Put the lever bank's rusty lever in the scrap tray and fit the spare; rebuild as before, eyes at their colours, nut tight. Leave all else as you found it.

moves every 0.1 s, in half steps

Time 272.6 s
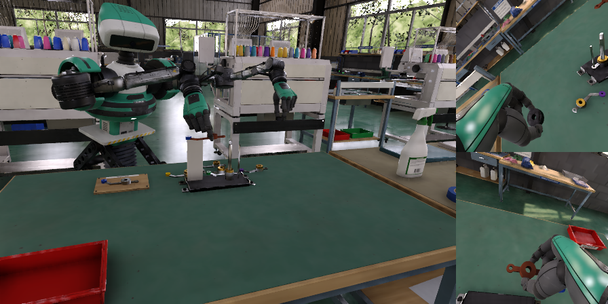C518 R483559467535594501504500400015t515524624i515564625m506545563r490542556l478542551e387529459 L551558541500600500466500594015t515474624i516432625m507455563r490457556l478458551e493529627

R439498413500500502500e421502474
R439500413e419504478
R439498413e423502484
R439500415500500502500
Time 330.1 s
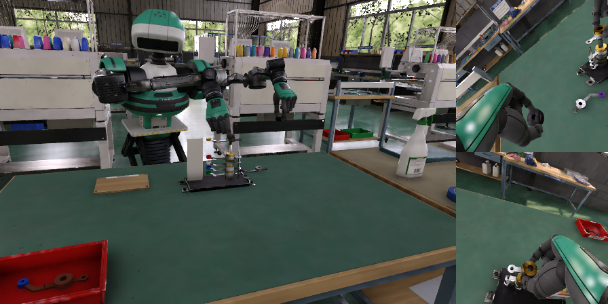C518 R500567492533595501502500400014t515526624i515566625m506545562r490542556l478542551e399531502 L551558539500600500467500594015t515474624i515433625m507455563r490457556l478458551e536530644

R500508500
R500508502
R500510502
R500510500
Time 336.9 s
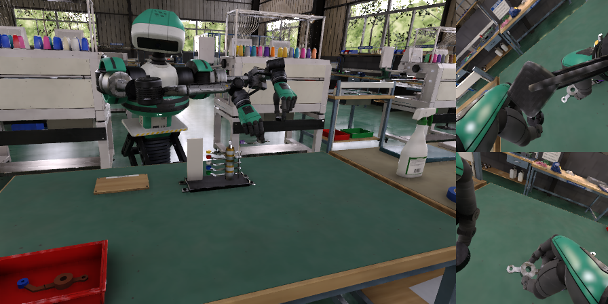C518 R529573522532594506520500402014t515526624i516566625m507544564r490541557l479541552e426535521 L551558540500600500467500594015t515474624i515433625m507455563r490457556l478458551e536530644

R464418464500508500500m500501498r499501499e471438472
R447440447500508500500e456460460
R434466434502508500500e443482451
R426484428502508500500r500501499l500501500e433496448
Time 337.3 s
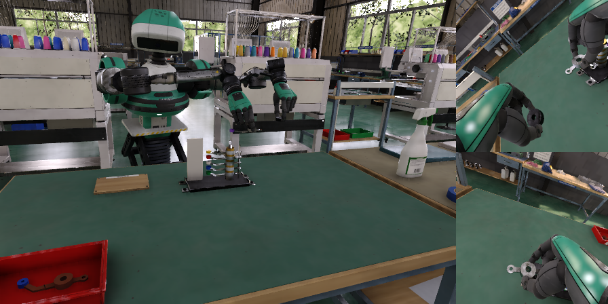C518 R517562510533594505514500401014t515526624i516566625m507545563r490542557l478541551e417526513 L551558539500600500467500594015t515474624i515433625m507455563r490457556l478458551e536530644

R424490426500508500500e429498452
R426492428500508502500e428504458
R437496438500508502500e442514469
R450504453
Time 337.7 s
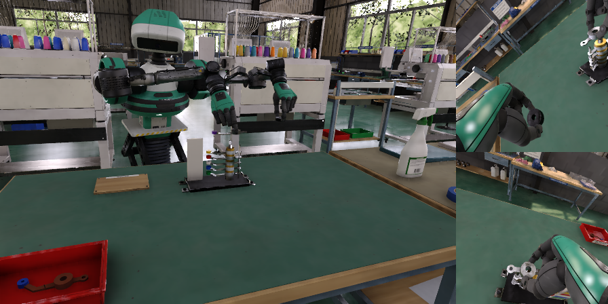C518 R503561496533594503508500400014t515526624i516566625m507545563r490542556l478542551e402527503 L550558539500600500467500594015t515474624i515433625m507455563r490457556l478458551e536530644

R470516470500502500500
R485526485500502500500
R494520496
hold
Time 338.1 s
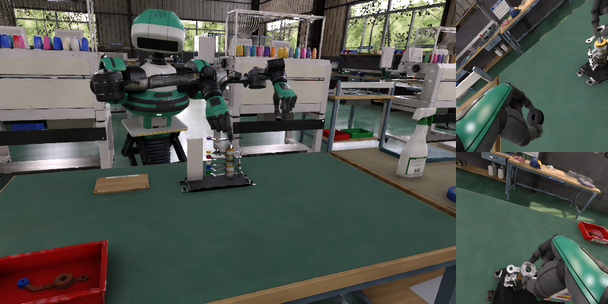C518 R500565492533594502507500400014t515526624i516566625m507545563r490542556l478542551e397530501 L551558539500600500467500594015t515474624i515433625m507455563r490457556l478458551e536530644

hold
hold
R500500502500504500500
R500504502500512500500
R498508502500512500500
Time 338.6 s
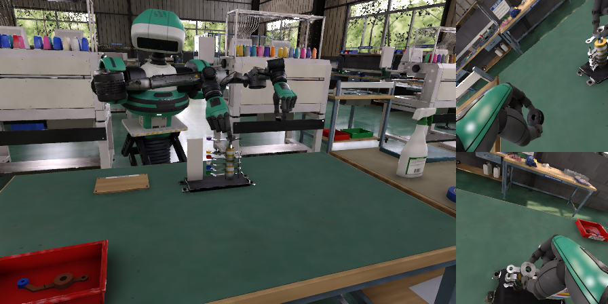C518 R500565492533594501502500400014t515526624i516566625m507545563r490542556l478542551e399530502 L550558539500600500467500594015t515474624i515433625m507455563r490457556l478458551e536530644

R500508502500506502500
R500508500
R498510500
R498510500
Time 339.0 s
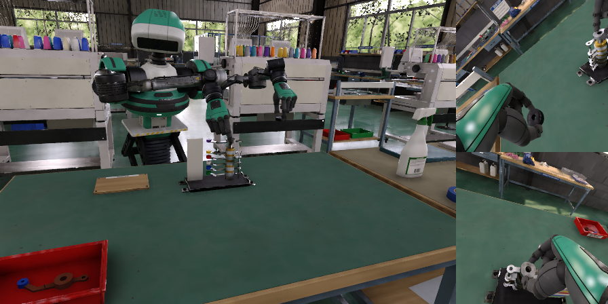C518 R500568492532595500500500400014t515526624i516566625m507545563r490542556l478542551e399531502 L551558539500600500467500594015t515474624i515433625m507455563r490457556l478458551e536530644

R500510500
R500508500
R500508502
R498508500
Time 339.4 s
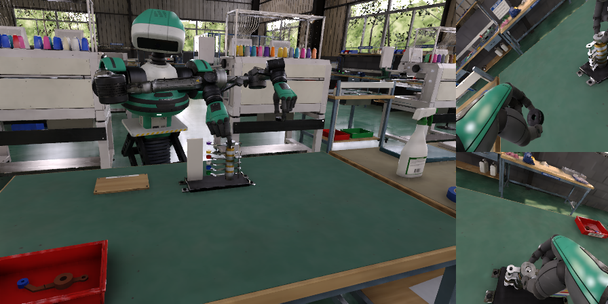C518 R500570493532595500500500400014t515526624i516566625m507545563r490542556l478542551e399532502 L551558539500600500467500594015t515474624i515433625m507455563r490457556l478458551e536530644

R498508500
R500508500
R500510500
R500508502
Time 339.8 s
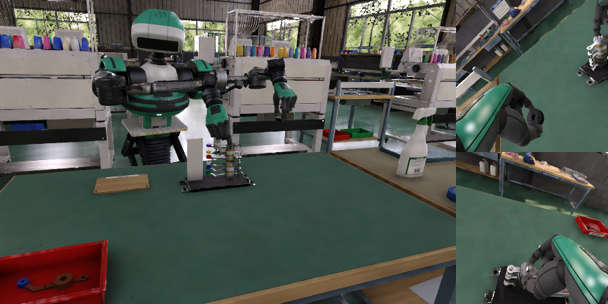C518 R500572492532595500500500400014t515526624i516566625m507545563r490542556l478542551e399533502 L551558539500600500467500594015t515474624i515433625m507455563r490457556l478458551e536530644

hold
hold
Rt503513497r500501500
hold
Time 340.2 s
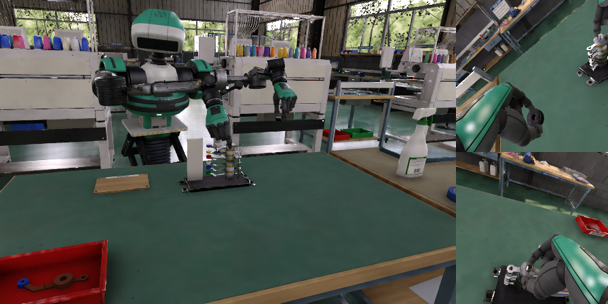C518 R500572493532595500500500400014t516526624i516566625m507545563r490543556l478542551e399533502 L551558539500600500467500594015t515474624i515433625m507455563r490457556l478458551e536530644

Rt501507499i501493498
R500498500t499500500i500499500r500499500
R500496500t499499500i500501500
Rt499499500i500502500
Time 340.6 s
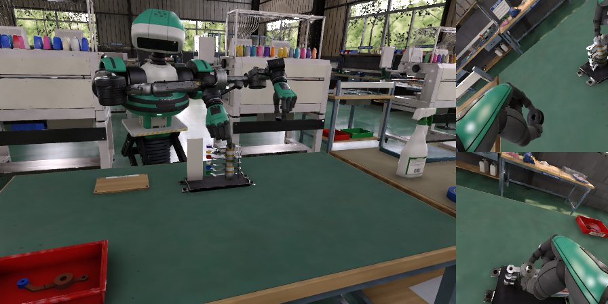C518 R500572492532595500500500400017t515525624i515568626m507545563r490542556l478542551e399533502 L551558539500600500467500594015t515474624i515433625m507455563r490457556l478458551e536530644

R498478500t500498500i500502500e498484500
R496446500t500498500i500502500e496470500
R476436497500500498500t500494500i500507500m500499504r500499502l501498502e478470493 L485498487500498500500t502485496i502512497
R442456491t500495500i500506500m500499506r500499506l500499503 L458500462500496500500
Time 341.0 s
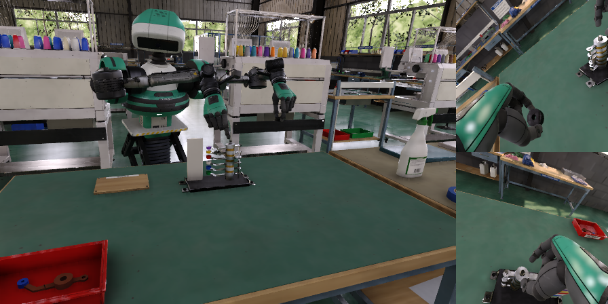C518 R496562492533594500500500400023t515521624i515573626m507544565r490541558l478541552e397528501 L549558538499600500466500594015t515474624i515432625m507455563r490457556l478458551e536530643

R415476483500498498500m500500506r500499506l501498505 L435500440500494500500
R397488480500496498500m500500506r500499503l500499504 L424500430500494498500
R391494482m500499505r500500502e389504484 L422500426500494498500
R389494482500496500500m500499504r500500502l500500502e384500494 L422500428500494500500
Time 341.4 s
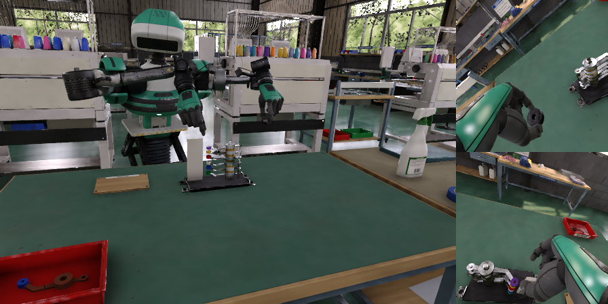C518 R474560488535594500502500400026t515519624i515575626m507543573r490540563l478540557e377529496 L533559522500600500462499592015t516473624i516432625m507455563r490457556l478458551e537530629

R391494482500496500500e382500504 L422500430500492500500
R391496482502496500500r500500502l500500502 L422500430498492500500
R389496482502496498500r500500502 L424502428498492500500e481488415
R389494482l501500501 L424502428500494500500e473488410
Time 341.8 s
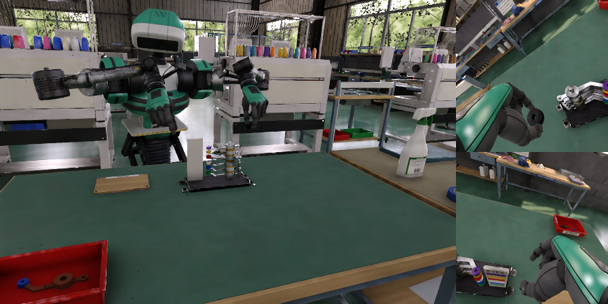C518 R451559483536593502505500400026t515518624i515575626m507543574r490540565l478540559e351530499 L516559506500600500456500590015t516473624i516432625m507455563r490457556l478458551e535529610

R393494482500498500500 L424500428500494498500e467492412
R401494485500496500500 L426502432498492498500e461494416
R426496490 L441514447498494500500
R466496494 L464534468
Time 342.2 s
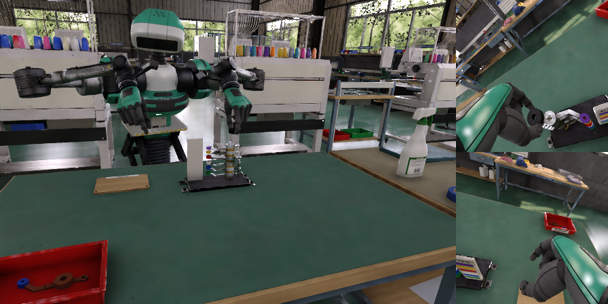C518 R432558480536593502507500400026t515518624i515575626m507543574r490540566l479540559e330530509 L502561493500600500453500588015t516473624i516432625m507455563r490457556l478458551e527528592

R494500500500500500500 L485538485
R504500500 L498520494
hold
hold
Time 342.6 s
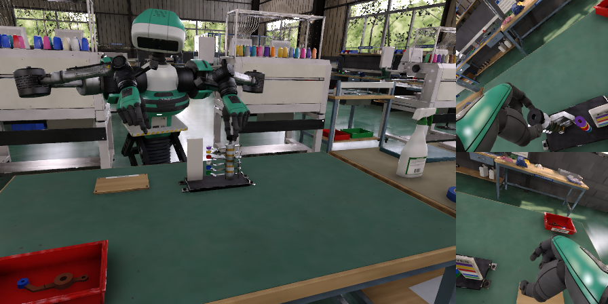C518 R433558480536593503507500400026t515518624i515575626m507543574r490540566l479540559e329530509 L501566491500600500453500588015t516473624i516432625m507455563r490457556l478458551e526530590

hold
hold
hold
L502500502
hold
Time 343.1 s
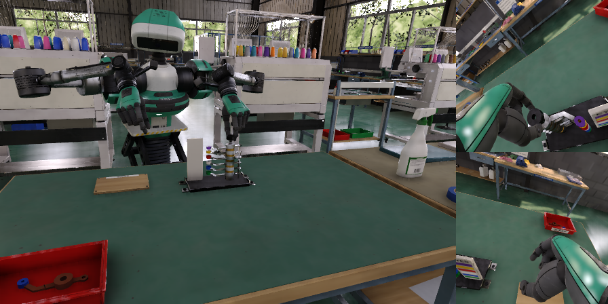C518 R433558480536593503507500400026t515518624i515575626m507543574r490540566l479540559e329530509 L501566491500600500453500588015t516473624i516432625m507455563r490457556l478458551e526530590

hold
hold
L498500500
L496504500
L494506502
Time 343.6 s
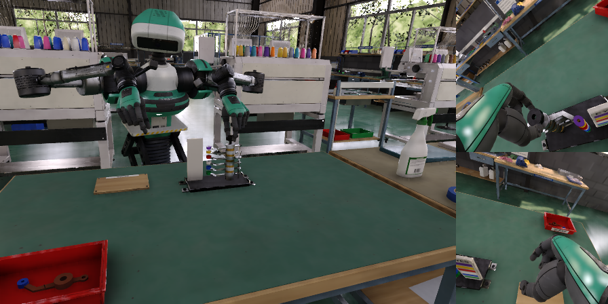C518 R433558480536593503507500400026t515518624i515575626m507543574r490540566l479540559e329530509 L501566491500600500453500588015t516473624i516432625m507455563r490457556l478458551e526530590

L496508502
L498508500
L500510500
L500510500
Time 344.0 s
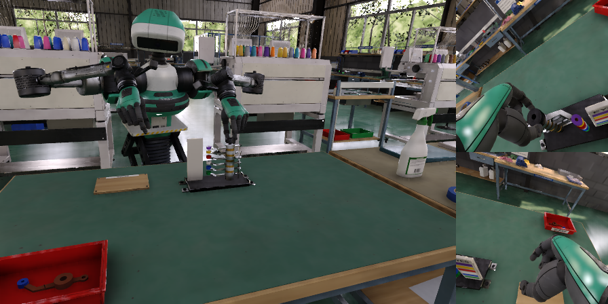C518 R433558480536593502507500400026t515518624i515575626m507543574r490540566l479540559e329530509 L501569491500600500453500588015t515473624i516432625m507455563r490457556l478458551e526531590

L500510500
L500498500
hold
hold
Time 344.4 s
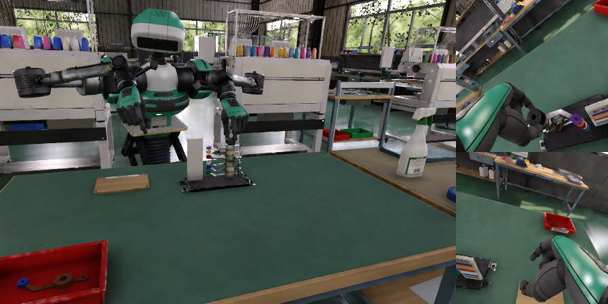C518 R433558480536593503507500400026t515518624i515575626m507543574r490540566l479540559e329530509 L501569492500600500453500588015t515473624i516432625m507455563r490457556l478458551e526532590

hold
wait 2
L498500500502544500500
L498500500502590500500
L500500500500606502500
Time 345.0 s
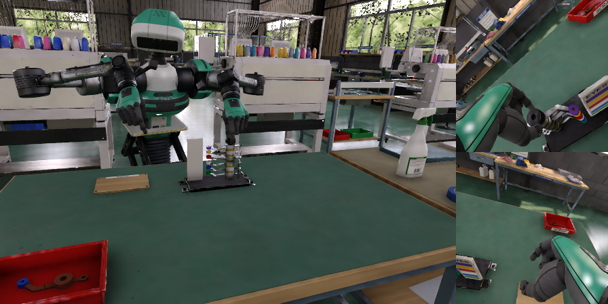C518 R433558480536593503507500400026t515518624i515575626m507543574r490540566l479540559e329530509 L501569491500600501483499599015t515473624i515432625m507455563r490457556l478458551e528533594

L500500500498604502500
L498500498498604502500
L498500498500602500500t500488497i502511498
L498500498498570500500t500495499i501504499e480500467
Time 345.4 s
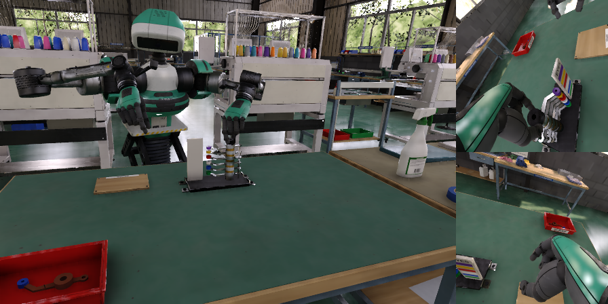C518 R433558480536593502507500400026t515518624i515575626m507543574r490540566l479540559e329530509 L501569491500600501556499583015t516474624i515432625m507455563r490457556l478458551e526538591

L498498500498530500500t499500500i500499500
Lt499500500i500498500
L500496500t499500500i499497500
L513498491502496500500t500501500i500497500
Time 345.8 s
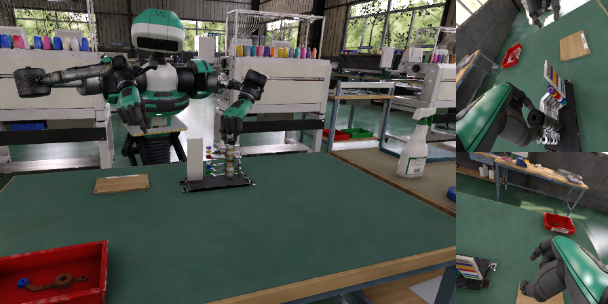C518 R433558480536593502507500400026t515518624i515575626m507543574r490540566l479540559e329530509 L501569491500600500566500575018t516476625i515431625m507455563r490457556l478458551e525537589

L527498483502490500500t500504499i500495500m500500501
L534500496500488500500t500506499i500496500m500501505r500501502l500501501
L531500518500488500500t499504500m500502507r500502506l500502505
L504500530500488500500m500502508r500501504l500501504
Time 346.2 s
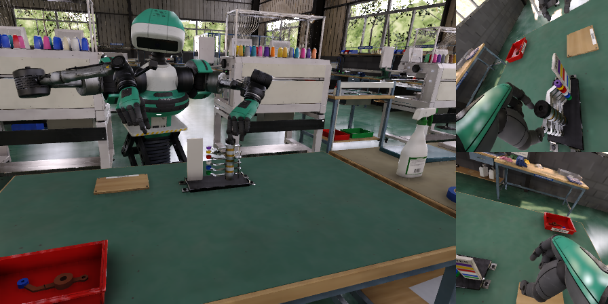C518 R433558480536593503507500400026t515518624i515575626m507543574r490540566l479540559e329530509 L507569491499600500560500580025t516481624i515426625m507456567r490458558l478460552e526537590

L470498532500488500500i500499500m499500506r500503504l501501506
L454500536500488500500r500502504
L454500540500488500500i502506500m500499502l501501504
L456500502500488500500i502510500l500500502
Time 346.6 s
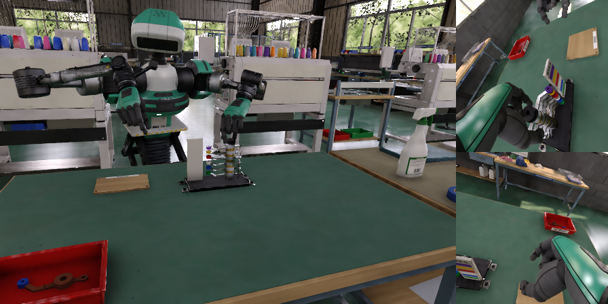C518 R433558480536593503507500400026t515518624i515575626m507543574r490540566l479540559e329530509 L499569497500600500552501585028t515482624i515420626m506456573r490461564l479461559e530538597

L455500449502488500500m500500501r500499502l500500501
L484500435502488500500i500501500
L525500453500488498500e483488473
L546500468498488498500e493488488
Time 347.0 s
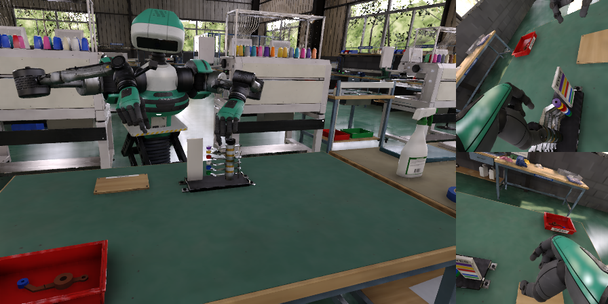C518 R432558480536593503507500400026t515518624i515575626m507543574r490540566l479540559e329530509 L496569488499600501544499590029t523485625i515426626m506456574r490460566l479461560e525536589

L552500471498488500500t491496500
L552500505498488500500t490490500i500499500
L543502552498490500500t490485499
L508502565500488500500t497493499
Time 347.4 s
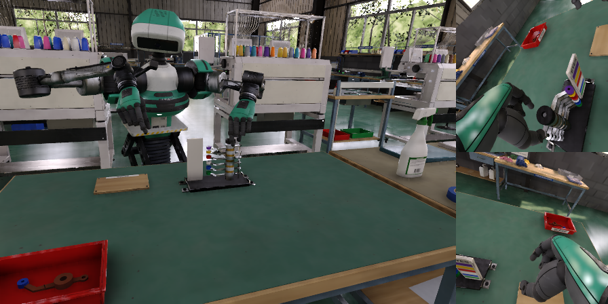C518 R433558479536593503507500400026t515518624i515575626m507543574r490540566l479540559e329530509 L506569490500600500536500593026t515482625i515425626m506456574r490460566l479461560e528536594

L468496544500488500500t500499500
L446498527500488500500t502502500
L443500525502490500500i502507500
L457498488502490500500i502511499e489490477
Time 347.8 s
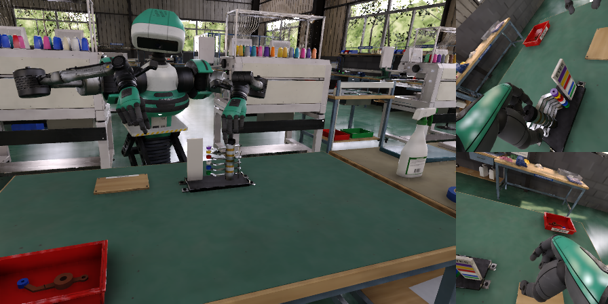C518 R433558480536593503507500400026t515518624i515575626m507543574r490540566l479540559e329530509 L498569497500600500527500596028t514481624i515420626m506456574r490460566l479461560e531536599

L471498436500488500500i501508499e467486438
L502500434500488500500i500501500
L536502464500488500500
L555500483500488500500
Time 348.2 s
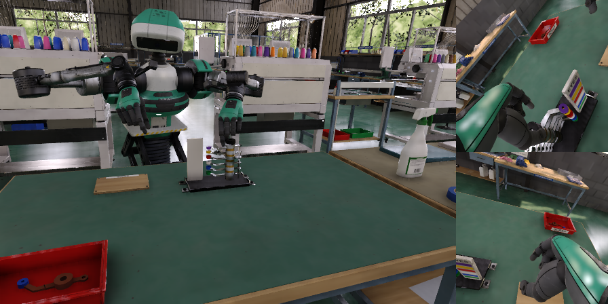C518 R432558480536593503507500400026t515518624i515575626m507543574r490540566l479540559e329530509 L497569487499600501518500598028t522485625i515425625m506456574r490460566l479461560e526534590

L559500485498488498500i500499500
L549500519498488498500t490491500
L529502564498488500500t490485499
L491502564500488500500t496493499
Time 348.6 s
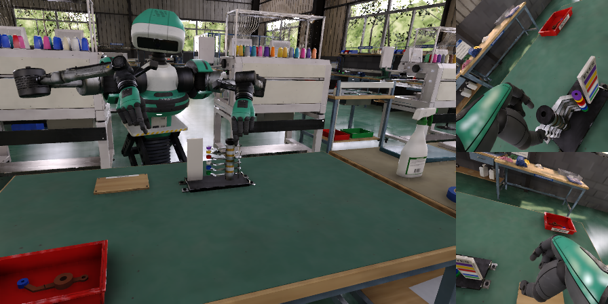C518 R433558480536593503507500400026t515518624i515575626m507543574r490540566l479540559e329530509 L506569492500600500509500600026t515482625i515425625m506456574r490460566l479461560e530535597

L456498532500488500500t500499500
L443498511500488500500t502502500
L437500509502490500500i502507500e495488488
L459498476502490500500i502512500
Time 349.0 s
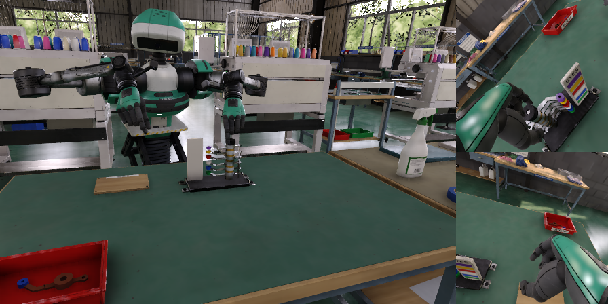C518 R433558480536593503507500400026t515518624i515575626m507543574r490540566l479540559e329530509 L497569496500600500499500600029t514481624i514418626m506456574r490460566l479461560e530534598

L488496431500490500500i501511499
L519500437500488500500i500502500
L543502476500488500500i500498500
L556500497500488500500
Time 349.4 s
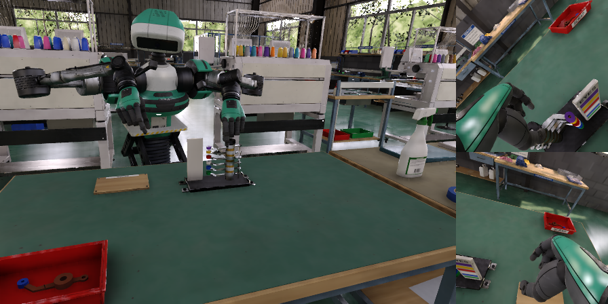C518 R432558480536593503507500400026t515518624i515575626m507543574r490540566l479540559e329530509 L498569486499600500491500600028t521484624i515426625m506456574r490460566l479461560e526533590

L562502501500488498500
L544502530498488498500t490492500
L512502569498488500500t489485499e535496562
L475502559500488500500t497494500
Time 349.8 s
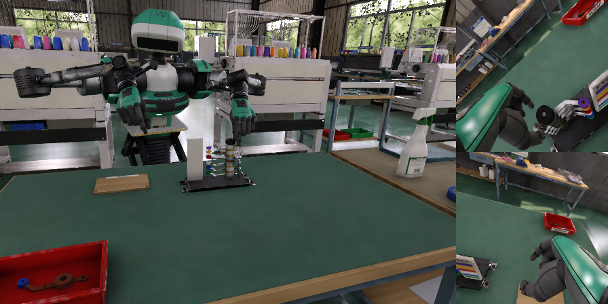C518 R433558480536593503507500400026t515518624i515575626m507543574r490540566l479540559e329530509 L506569494500600500481500598026t514482624i515425625m506456574r490460566l479461560e530533598

L451498519502488500500t500499500
L440498495502488500500t503502500
L436500492500490500500t502502500i502506500
L466498466500490498500i502512500
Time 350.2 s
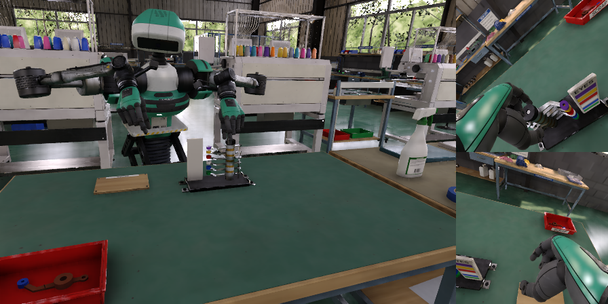C518 R433558480536593503507500400026t515518624i515575626m507543574r490540566l479540559e329530509 L495569495500600500472500596029t515481624i514418626m506456574r490460566l479461560e528532594

L508498432500488500500i501510499
L535500446500488500500i500502500
L549502489500488500500i500499500e502494504
L555498513500488500500i500498500
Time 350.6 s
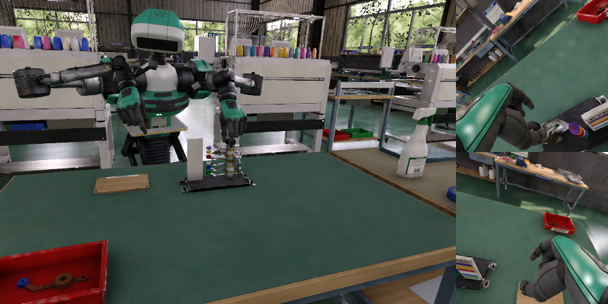C518 R433558480536593503507500400026t515518624i515575626m507543574r490540566l479540559e329530509 L500569486500600500464500593028t521485625i515426625m506456574r490460566l479461560e524532588

L559500517500488500500t494497500
L534502540500488498500t490491499
L490502568500488500500t492487499
L459500548500488500500t498495499
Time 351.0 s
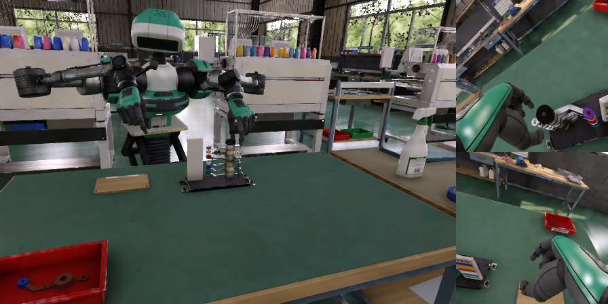C518 R433558480536593503507500400026t515518624i515575626m507543574r490540566l479540559e329530509 L505569495500600500455500589026t514481624i515425625m506456574r490460566l479461560e529532595

L448498505500488500500t501500500e487492477
L445498481502488498500
L441498479502490500500
L476500459500490500500i502511500
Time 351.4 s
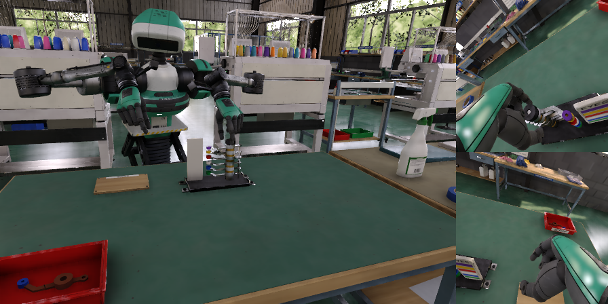C518 R433558480536593503507500400026t515518624i515575626m507543574r490540566l479540559e329530509 L495569493500600500447500585029t514481624i514418625m506456574r490460566l479461560e525531588

L524498435500490500500i501511500
L548500459500488500500i500502500
L552502505500488500500i500499500e511496515
L550500529498488500500e526496533
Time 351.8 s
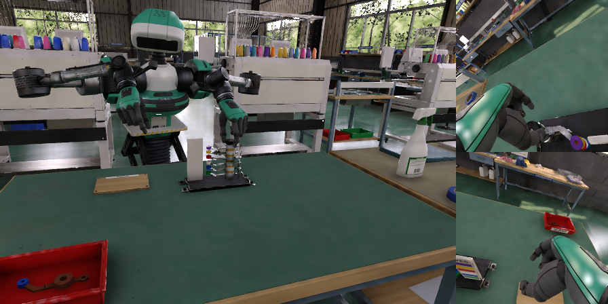C518 R432558480536593503507500400026t515518624i515575626m507543574r490540566l479540559e329530509 L501569486500600500440500580027t521484624i515426625m506456574r490460566l479461560e522531584

L552500531500488500500
L522502545500488498500t490492500
L475502563500488500500t492488499
L448502537500490500500t498495500
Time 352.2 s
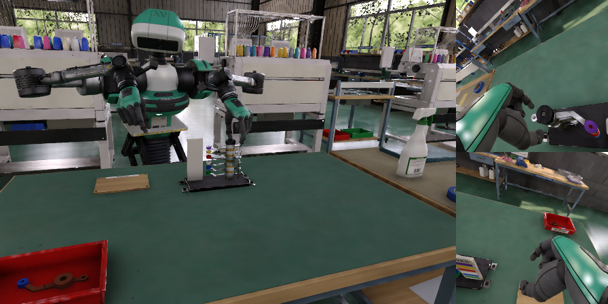C518 R433558480536593503507500400026t515518624i515575626m507543574r490540566l479540559e329530509 L504569496500600500433500574026t513482624i515425625m506456574r490460566l479461560e526531591

L448498491500494500500t501500500
L452498469502498500500t502501500e468490456
L448500471t502501500
L459500486i502510500
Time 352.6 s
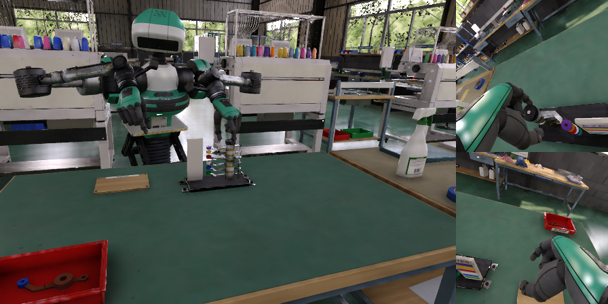C518 R433558480536593503507500400026t515518624i515575626m507543574r490540566l479540559e329530509 L495569492500600500430500572029t514481624i514418626m506456574r490460566l479461560e521530584

L480498497500500500500i501510499
Li500502500
Li500499500
hold
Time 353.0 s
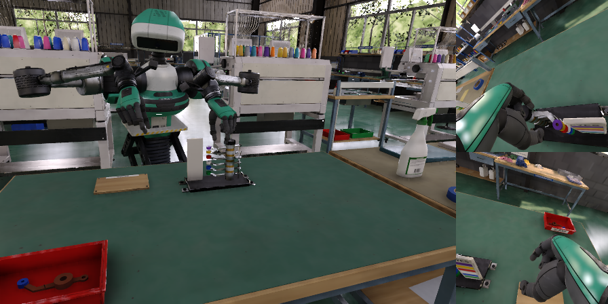C518 R433558480536593502507500400026t515518624i515575626m507543574r490540566l479540559e329530509 L492569492500600500430500571025t515481624i515426625m506456574r490460566l479461560e520530582

hold
L530500470
L559500445
L560500473
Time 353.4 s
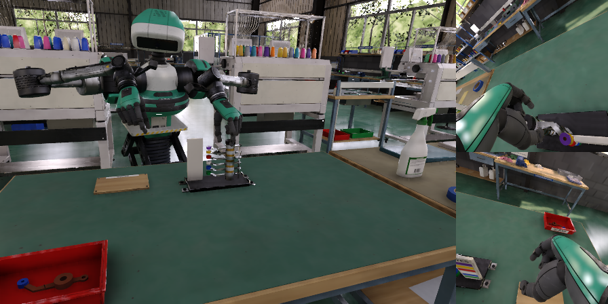C518 R433558480536593502507500400026t515518624i515575626m507543574r490540566l479540559e329530509 L498569486500600500430500572026t515481624i515425625m506456574r490460566l479461560e519530580

L545500516
L544500534e532498540
L544500536t492497500e530496540
L511500551t489492499e528498538
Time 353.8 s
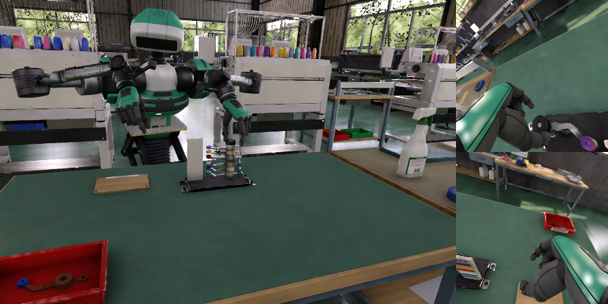C518 R432558480536593502507500400026t515518624i515575626m507543574r490540566l479540559e329530510 L506569490500600500430500572035t520491625i515425625m506456574r490460566l479461560e523530587

L465502558t491488499e520500529
L447502525t498496499
L451498483t502500500
L452498467i500501500
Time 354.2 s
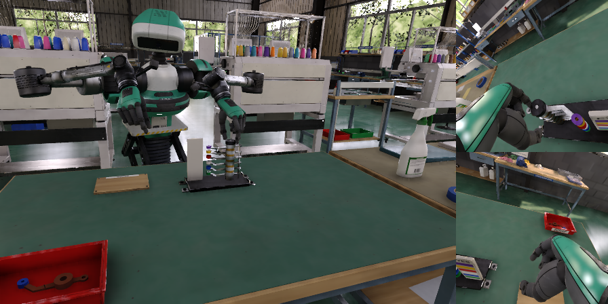C518 R433558480536593502507500400026t515518624i515575626m507543574r490540566l479540559e329530509 L499569496500600500429501571028t513480624i513419625m506456574r490460566l479461560e524530588

L454498467
L493498454i502511500
L539498444i501510499
L555500477i500502500
